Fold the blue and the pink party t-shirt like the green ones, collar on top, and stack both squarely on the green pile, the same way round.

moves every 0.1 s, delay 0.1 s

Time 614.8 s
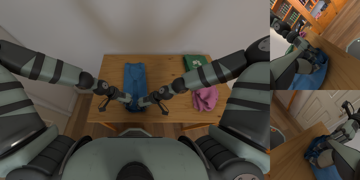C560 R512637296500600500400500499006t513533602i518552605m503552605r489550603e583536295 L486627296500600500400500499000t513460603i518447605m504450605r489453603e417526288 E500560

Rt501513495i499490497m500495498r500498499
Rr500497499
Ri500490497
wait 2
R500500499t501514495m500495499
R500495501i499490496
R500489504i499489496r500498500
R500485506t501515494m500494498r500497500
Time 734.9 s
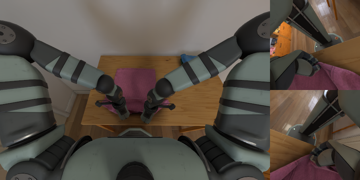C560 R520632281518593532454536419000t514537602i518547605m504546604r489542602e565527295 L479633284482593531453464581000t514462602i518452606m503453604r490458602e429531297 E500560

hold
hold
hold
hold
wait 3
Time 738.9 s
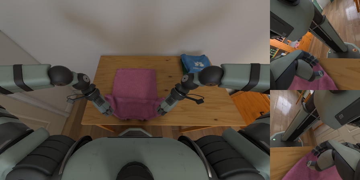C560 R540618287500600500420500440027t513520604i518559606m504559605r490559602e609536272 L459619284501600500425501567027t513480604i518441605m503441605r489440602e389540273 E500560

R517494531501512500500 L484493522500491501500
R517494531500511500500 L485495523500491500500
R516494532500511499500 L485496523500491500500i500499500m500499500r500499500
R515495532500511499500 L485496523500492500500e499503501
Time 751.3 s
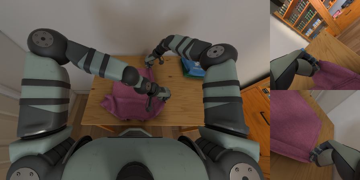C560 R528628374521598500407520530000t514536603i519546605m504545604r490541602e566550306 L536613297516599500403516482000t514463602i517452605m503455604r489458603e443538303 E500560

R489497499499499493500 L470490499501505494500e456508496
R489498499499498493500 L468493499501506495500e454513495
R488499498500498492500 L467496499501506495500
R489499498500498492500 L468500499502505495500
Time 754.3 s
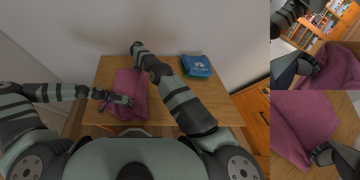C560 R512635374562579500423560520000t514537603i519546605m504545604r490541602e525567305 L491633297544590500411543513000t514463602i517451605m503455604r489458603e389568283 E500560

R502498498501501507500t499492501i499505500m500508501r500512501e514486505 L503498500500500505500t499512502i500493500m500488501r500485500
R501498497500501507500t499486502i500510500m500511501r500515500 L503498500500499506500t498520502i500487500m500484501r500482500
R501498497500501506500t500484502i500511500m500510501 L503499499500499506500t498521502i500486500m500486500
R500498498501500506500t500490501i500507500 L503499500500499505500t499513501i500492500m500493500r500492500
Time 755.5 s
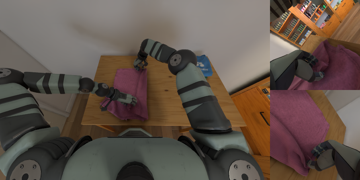C560 R511634374538592500410537524023t513521604i518557605m504557605r489557602e542556308 L493633298522598500403522510033t513484604i518438605m503438605r489438603e397559290 E500560

R496500498501502511500 L498501499500500508500
R496500498501502512500 L497501499500500508500
R496500499500502513500 L496500500500499509500
R495500499500502513500 L494500499500499509500
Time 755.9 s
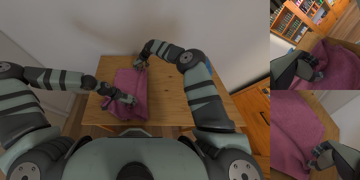C560 R509634373523597500406522526023t513521604i518557605m504557605r489557602e550556309 L491633298510599500401510510033t513484604i518438605m503438605r489438603e401555292 E500560

R494499498501502510500 L492500499500499506500
R493498499501502507500 L490500499500499504500
R491499498500502505500 L487499498500498502500
R490499499500502503500 L484499498
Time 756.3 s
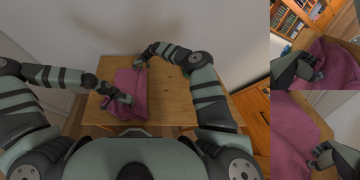C560 R505634373508600500405508529023t513521604i518557605m504557605r489557602e556559309 L487634298500600500400500508033t513484604i518438605m503438605r489438603e402551292 E500560

R490499499500502503500 L482500499500499500500
R490499498500501503500 L481500499500499500500
R491499498500501503500 L481500499500498500500
R492498498500502503500 L482499499500498500500
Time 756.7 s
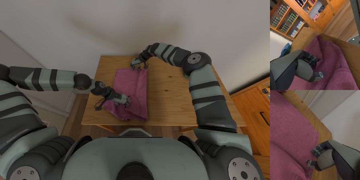C560 R501634373504600500405504532023t513521604i518557605m504557605r489557602e556560310 L479634298500600500400500506033t513484604i518438605m503438605r489437603e396551287 E500560

R493495498 L482496499500498500500
R493490496501500502500r500501500 L483490500500497500500t500499500i500501500m500501500r500501500
R494479492501498501500 L484479504500495500500
R496471488500497500500t500499500i500501500m500501500 L486470507500495500500
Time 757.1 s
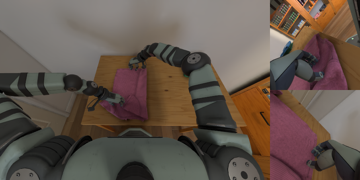C560 R497632373500600500406500533023t513521604i518557605m504557605r489557602e556560310 L472632298501600500400501502033t513484604i518438605m503438605r489438603e389552279 E500560

R498474486500496500500 L489474510500495500500t500499500e493495485
R501484485500496500500i500501500m500501500r500501500 L492484512500495501500r500501500e497499494
R502490484500496500500 L494491516500496501500i500501500m500501500
R502492483500495500500t500499500i500501500m500501500 L495493518500496500500t500499500
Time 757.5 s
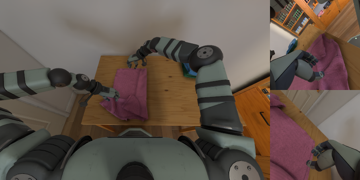C560 R496623368500600500404500528025t513521604i518558605m504558605r489558602e559552308 L466622303500600500400500494031t513482604i518439605m503439605r489439603e385550272 E500560

R503492482500495500500 L495493520500496500500t500496500i500502500
R504492481500495500500e512496497 L495494522500496500500t500499500i500501500
R505493479500495500500e514496496 L496495524500496500500
R506495479500495500500r500501500 L497495526500496500500t499500500r500501500
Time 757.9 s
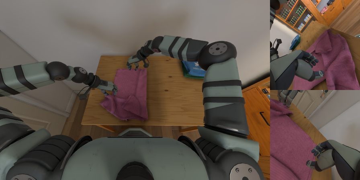C560 R497620361500600501402500521026t512520604i518559605m504559605r489559602e565548306 L464619312500600500401500489028t513480604i518441605m503440605r489439603e386548273 E500560

R506495479500495500500 L497496528500496500500m500501500
R507496478499496500500t500499500i500501500m500501500 L497497529500496500500
R508496477499496500500 L497497530500497501500
R508497477500496500500 L498497531501497501500t501500500r500501500
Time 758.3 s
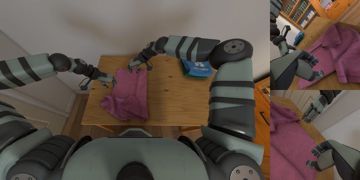C560 R499618352500600500401500515027t512520604i518559605m504559605r489560602e571544304 L462618324501600499402501483027t512480604i518441605m503440605r489440603e389547277 E500560

R508497477500496500500 L499498531501497500500i500501500
R509498477500496500500t500499500r500501500 L499498531500497500500m500501500
R510498478500496500500 L499498531500497500500t500496500i500502500
R510499478500496500500 L500499531501497500500t500499500i500501500
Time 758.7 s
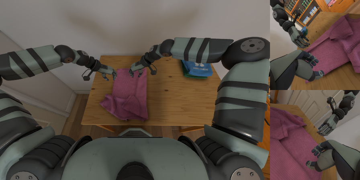C560 R502617342501600500400501509028t512519604i518560605m504560605r489560602e577542300 L461617338500600500402500478027t513480604i518441605m503441605r489441603e395545284 E500560

R509499479500497500500 L500499530501497500500
R509499481500497500500 L499499527500497500500i500499500
R506499488 L500499516t500501500
R502499495
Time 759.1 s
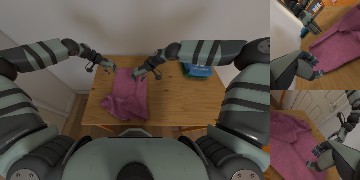C560 R506616333500600500400500504029t512519604i518560605m504560605r489561602e583540297 L461617351500600500403500474025t513479604i518442605m503442605r489441603e402545290 E500560

hold
hold
L500499499
hold
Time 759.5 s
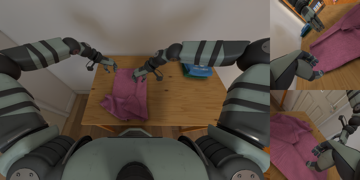C560 R506616332501600500400501503029t512519604i518560605m504560605r489561602e584540297 L461617353500600500403500474026t513480604i518441605m503442605r489441603e403546291 E500560

R501500500
R502500500
hold
hold
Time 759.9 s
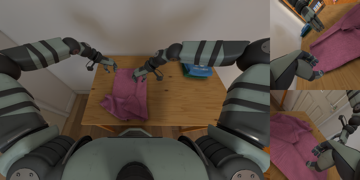C560 R507617333501600500400501503029t512519604i518560605m504560605r489561602e584540297 L461617353500600500403500474026t513480604i518441605m503442605r489441603e403546291 E500560

hold
R491499491 L501500505
R480500483500501501500i500501500m500501500e493503505 L502502511500499500500
R474500478e489502506 L503504513500498500500
R473500477500502500500e485500507 L504504514
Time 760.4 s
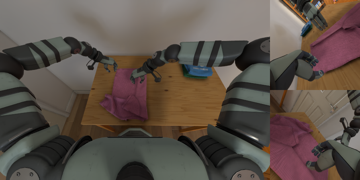C560 R502616329500600500400500503029t512519604i518560605m504560605r489561602e582540297 L461617355500600500404500473026t513480604i518441605m503442605r489441603e404546293 E500560

R471499477 L504504515501498500500
R469500477500501500500 L504505515
R468501477500501500500 L503505514500498500500
R467500478500502500500 L503505514500498500500
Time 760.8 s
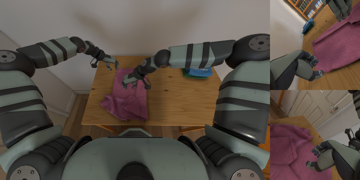C560 R490617320500600500400500505030t512518604i518561605m503561606r489561602e575539300 L463620362500600500404500471026t513480604i518441605m503442605r489441603e409549297 E500560

R466500479500502500500 L503505513500497500500
R465501481500502501500 L504506511
R462502483500503501500 L503506509500498500500
R461504485500505500500e462506505 L502507507500498501500
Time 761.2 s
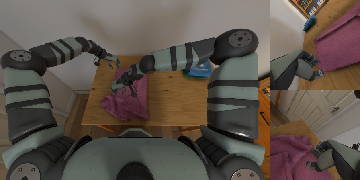C560 R475617312500600500400500508030t512518604i518561605m503561606r489561602e562538302 L464622368501600500405500468026t513480604i518441605m503442605r489441603e414551300 E500560

R460506486500506500500 L502507505
R462508487500505500500 L502506504501499500500
R467509489500505501500 L502506503
R473510491500505501500 L502506503
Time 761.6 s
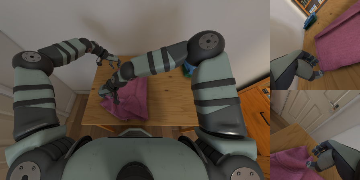C560 R458620306501600500401501516030t512518604i518561605m503561606r489561602e544540303 L465626371500600500406500466026t513480604i518441605m503442605r489441603e417554302 E500560

R481510493500504500500 L503507502
R487510495500504500500 L503507501
R492510497 L502506501
R495511497501502501500 L501505500
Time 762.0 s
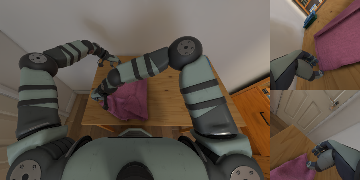C560 R448625303501600500403501522030t512518604i518561605m503561606r489561602e534543302 L466629373500600500406500465026t513480604i518441605m503442605r489441603e419556303 E500560

R497512497501502500500 L501505499
R499510498500502500500 L501504499
R500505499 L500502499
hold
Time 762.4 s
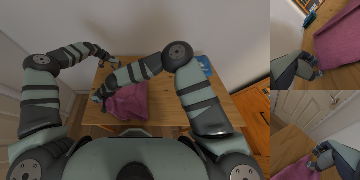C560 R446630303501600500403500525030t512518604i518561605m503561606r489561602e530546303 L466631373500600500406500465026t513480604i518441605m503442605r489441603e420558304 E500560

R501500499 L501499499
hold
hold
R501501500 L502501499
R502504500 L503503499
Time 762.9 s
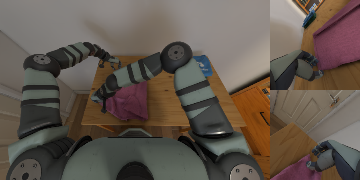C560 R446630303500600500403500526030t512518604i518561605m503561606r489561602e530546303 L466632373500600500406500465026t513480604i518441605m503442605r489441603e420558304 E500560

R503506500 L503504499
R503506501 L504504498
R503506501 L504505498
R502506501 L505505498
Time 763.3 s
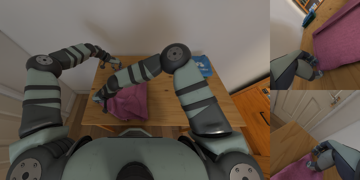C560 R447633303500600500403500525030t512518604i518561605m503561606r489561602e530548303 L467634373500600500406500465026t513480604i518441605m503442605r489441603e420559304 E500560

R502507501 L504504499
R503507501 L504504499
R503505500 L503504499
R502504500e502508503 L503503499
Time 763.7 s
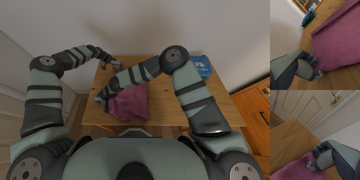C560 R448636304500600500403500526030t512518604i518561605m503561606r489561602e530550304 L468636373501600500406501465025t513480604i518441605m503442605r489441603e421560305 E500560

hold
L501502498
Lm500498501
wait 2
R503501499i500499500m500498499r500498500 L501502499t500499500i500500501m500500501r500502500
Rt500503500i500498500r500496500 L502502499t500496499i500501500r500504500
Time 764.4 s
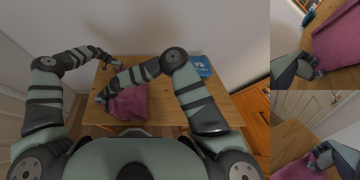C560 R448637304500600500403500526029t512519604i518561605m503561606r489561602e531551305 L469636374501600501406501465025t513480604i518442605m503443605r489441603e421561306 E500560

R504501499t501511498i500494499m500496499r500494500 Lt501488497i500505499m500502500r500506500
R504501499t502517496i500490498m500495499 L502502499t502481495i500509498m500504499
R503501499t502518495i500490498m500494499r500497500 Lt502483495i500509498m500504499r500503500
R503500498t501513496i499492498m500495499r500497500 L501502498t501488496i500508498m500504499r500503500
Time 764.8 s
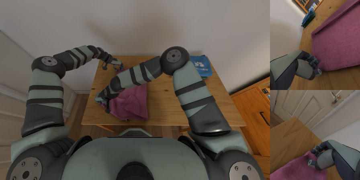C560 R449637304500600500403500526016t513528603i518555604m504557604r489556602e532551305 L469636374501600501406501466011t514469602i518447604m503446604r489446603e422561306 E500560

R503500498i499494498m500495499r500496500 L501501498t500493497i500506498m500504499r500504500
R503499499t500505499i500495499r500496500 Lt500495498m500503500
Rt500506498i500494499m500496500r500496500 L501501499t500496499i499505499
Lt500498500i499504499m500501500r500502500
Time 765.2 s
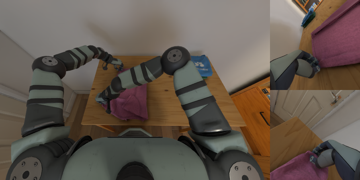C560 R450637304500600500403500526002t514536601i517550603m503552603r489551602e532551305 L470636374501600500406501465000t514463601i518450604m503450603r489450603e422561306 E500560

R501500499t500505499r500497500 Lt499501501i500502500m500500501
Rt500506498i500494498m500496499 Lt500499500i500503499m500501500r500502500
Rt501509497i500492498m500496499r500498500 Lt501493497i500506498m500503499
Rr500498500 Lt501489496i500507498m500503499
Rt501510496m500496498
Ri499491497m500495499r500498500 Li499508498
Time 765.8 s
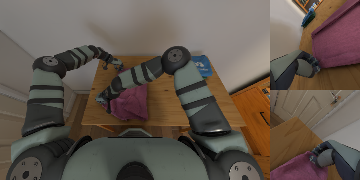C560 R450637304500600500403500526001t514536602i518549605m503549604r489547603e532551305 L470636374501600500406501466000t514464602i518451604m503451604r489453603e422561306 E500560

Rt500511496 Lt501489495i499509497m501504499r500501500
Lr500502500
Rt501512495i500490496m501495498r500499500
Rr500499500 Lt501488495m500504499
R501500499t501512495
R502495498500500501500 L501499498499500502500
R504490498500500502500 L503497498500500503500i500510497e504502502
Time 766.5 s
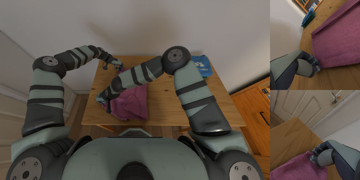C560 R450637304500600500403500526000t514536602i518549605m504549605r489545603e533551305 L470636374501600500406501466000t514464602i517451605m504452604r489455603e422561306 E500560

R505486498500500502500 L504494499500500503500e507499502
R506484498500500502500 L504492498500500503500t501487495r500501500e506494501
R506483497500500503500 L504490498500500504500i499510496m500505498e507493501
R506483497500500503500 L504490499500500504500
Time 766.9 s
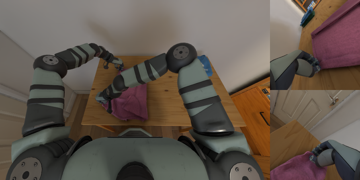C560 R451632303497600500403498526000t514536602i518549605m504549605r489544603e536548305 L471634374497600500406497466000t514464602i518452605m503452604r489455603e424560306 E500560

R505485497500500503500 L504491499500500503500t501486494r500501500
R505488498 L504493499500500502500i499511496
R503493498
hold
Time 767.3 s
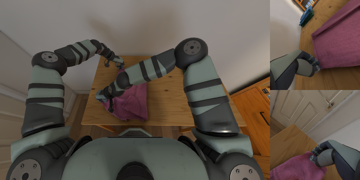C560 R453626302493600500404494526000t514536602i518549605m504549605r489544603e541544305 L472631374492600500406493466000t514464603i517451605m503452604r489456603e426557306 E500560

hold
hold
hold
R505494499501499502500 L503497498500501502500
R508488498501498503500 L504496498500501504500
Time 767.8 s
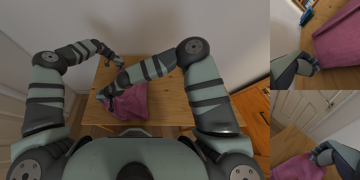C560 R453625302494600500404494526000t514536602i518549605m504549605r489544603e541544305 L472631374492600500406492466000t514464603i517451605m503452604r489457603e426556306 E500560

R512485498500497503500 L506495499500501505500
R513486498500497503500 L506495499500501505500
R514486498500497504500 L507494499500501505500
R515487497501497504500 L507495499500502505500
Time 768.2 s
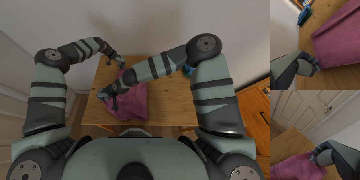C560 R457620302489599500403489522000t514536602i518549605m504549605r489544603e548541305 L473629374486599500407486467000t514464603i517451605m503452604r489457603e430554307 E500560

R517488497501497504500 L508496498499502506500
R519490497501496505500 L509496498499502507500
R521491498500495505500 L510496499500502507500
R523492498501495505500 L511496499500502507500
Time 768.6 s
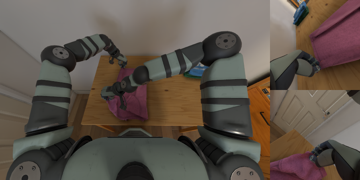C560 R464615301483598501403483517000t514536602i518549605m504549605r489544603e559540304 L476628374477597500407478470000t514464603i517451605m503453604r489457603e438552308 E500560

R524494497501495506500e536511497 L511497498500501507500
R524496497501494506500e537514496 L512498498499501507500
R525500498501494505500e535515494 L512500499499502508500
R525505498502495505500 L512502498499502508500
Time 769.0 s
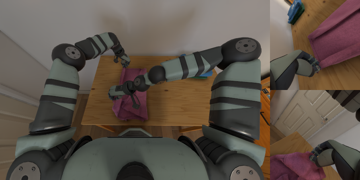C560 R473612300474597500404474509000t515536602i518549605m504549605r489544603e574544302 L480627374467594500409468472000t514464603i517451605m503453604r489457603e447551308 E500560

R525509497502495505500 L512503498500501507500
R524511497502495504500 L512504498500501507500
R522512498502495504500 L510505498499501507500
R520513498502495504500 L509505498499502507500
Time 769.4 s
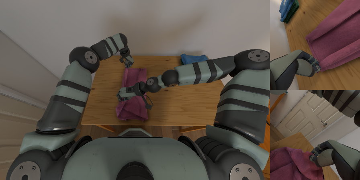C560 R484616300467595500405467501000t515537602i518549605m504549605r489544603e587551299 L485628374456590500413458474000t514464603i517452605m503453604r489457603e458554308 E500560

R518514499501495504500 L508506498500502506500
R516514499501496503500 L507506498500501506500
R514515499502497503500 L506506498499501505500
R512516499502497503500 L506505498499501505500
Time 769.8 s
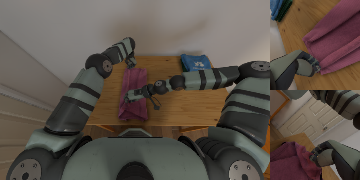C560 R492621299462592500408462493000t515537602i518549605m504549605r489544603e596557295 L488630374448585500417449476000t514464603i517452605m503453604r489457603e468560306 E500560

R511515499501497502500 L504506498500501505500
R509515499501497502500 L504506498500501505500
R508515499501497502500 L503505498500501504500
R506513499501497502500 L502505497500501504500
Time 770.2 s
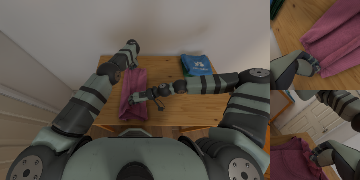C560 R497628299458591500410458488000t515537602i518549605m504549605r489544603e600563292 L491633374441581500421443478000t514464603i517452605m503453604r489457603e474569305 E500560

R503508499 L500503497e502505500
Le499502500
hold
hold
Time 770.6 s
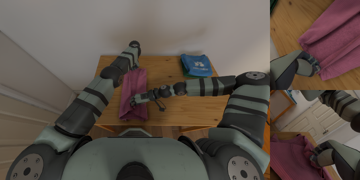C560 R499632299456590500411457486000t515537602i518549605m504549605r489544603e601565292 L492634374438579500423440479000t514464603i517452605m503453604r489457603e476571304 E500560

hold
hold
L498499497
R498499499 L496499496
hold
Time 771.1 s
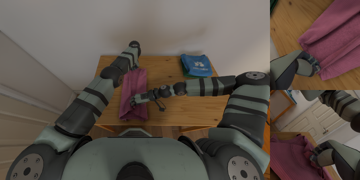C560 R499632299456590499411457486000t515537602i518549605m504549605r489544603e601565292 L492635374438579500423440479000t514464603i517452605m503453604r489457603e476571304 E500560

hold
L498499497
hold
hold
